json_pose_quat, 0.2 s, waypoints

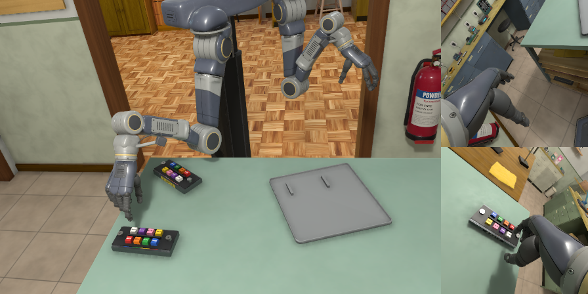R 167 -671 80, 0 0 -100, 51 -86 0, 35, tips 15 13 124, 15 82 126, 6 43 75, -10 40 66, -22 39 60. L 371 200 138, 0 0 -100, -100 0 0, 96, tips 15 12 123, 21 -106 124, 4 -106 125, -13 -107 122, -28 -104 102. Base. Camera 940 -1014 775, -62 56 -55, 72 68 -12
{"right": {"position": [0.167, -0.671, 0.080], "rotation": [0.001, 0.964, 0.266, -0.001], "gripper": 0.035, "thumb": [0.015, 0.013, 0.124], "index": [0.015, 0.082, 0.126], "middle": [0.006, 0.043, 0.075], "ring": [-0.010, 0.040, 0.066], "little": [-0.022, 0.039, 0.060]}, "left": {"position": [0.371, 0.200, 0.138], "rotation": [0.001, -0.707, 0.707, 0.002], "gripper": 0.096, "thumb": [0.015, 0.012, 0.123], "index": [0.021, -0.106, 0.124], "middle": [0.004, -0.106, 0.125], "ring": [-0.013, -0.107, 0.122], "little": [-0.028, -0.104, 0.102]}, "base": [0.000, 0.000, 0.000]}

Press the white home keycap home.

{"right": {"position": [0.154, -0.639, 0.086], "gripper": 0.045, "thumb": [0.015, 0.006, 0.124], "index": [0.015, 0.088, 0.126], "middle": [0.006, 0.043, 0.074], "ring": [-0.010, 0.040, 0.067], "little": [-0.021, 0.039, 0.060]}}
